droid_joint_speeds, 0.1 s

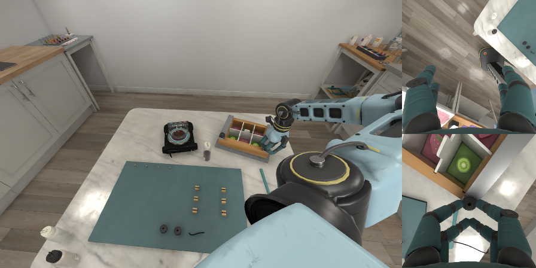R joints 64 115 -97 102 -85 57 -76, 231 -591 94, 0 0 -100, -48 -88 0, 19, tips 18 -17 130, 19 18 131, -19 6 127, -19 -4 127. L joints 169 69 -135 102 121 -115 109, 359 370 475, 0 0 -100, -19 -98 0, 112, tips 19 66 131, 19 -66 131, -19 -66 131, -19 66 131. Torso joints 812. Base. Head -43 46. Camera 111 -56 654, 51 -48 -71, -68 -73 0

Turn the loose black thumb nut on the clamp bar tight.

[-0.15, -0.04, 0.13, 0.10, -0.08, -0.08, 2.30, 0.97, 0.000, 0.000, 0.000, 0.000, 0.013, 0.011, 0.000, 0.009, 0.010, 0.000, -0.012, 0.012, 0.00, 0.00, 0.00, 0.00, 0.00, 0.00, 0.00, 0.00, 0.000, 0.000, 0.000, 0.000, 0.000, 0.000, 0.000, 0.000, 0.000, 0.000, 0.000, 0.000, 0.000, 0.000, 0.000, 0.00, 0.00, 0.00]
